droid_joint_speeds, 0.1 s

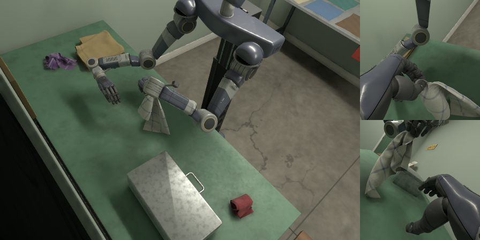R joints 22 46 9 37 68 -111 -103, 540 -204 931, 6 66 -75, 7 74 66, 80, tips 15 -1 124, 21 94 126, 4 94 125, -13 94 122, -28 95 107. L joints 7 59 -38 79 85 -105 -55, 431 -30 1082, -6 -13 -99, 41 90 -14, 0, tips 15 -48 121, 22 -59 126, 4 -57 125, -13 -53 122, -27 -54 109. Torso joints 636. Base. Camera 936 664 2041, -43 -40 -80, -77 63 10

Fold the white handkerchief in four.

[0.00, 0.00, 0.00, 0.00, 0.00, 0.00, 0.00, 0.17, 0.000, 0.000, 0.000, 0.000, 0.000, 0.000, 0.000, 0.000, 0.000, 0.000, 0.000, 0.000, 0.000, 0.000, 0.000, 0.00, 0.00, 0.00, 0.00, 0.00, 0.00, 0.00, 1.00, 0.000, 0.000, 0.000, 0.000, 0.000, 0.000, 0.000, 0.000, 0.000, 0.000, 0.000, 0.000, 0.000, 0.000, 0.000, 0.000, 0.000, 0.000, 0.00]
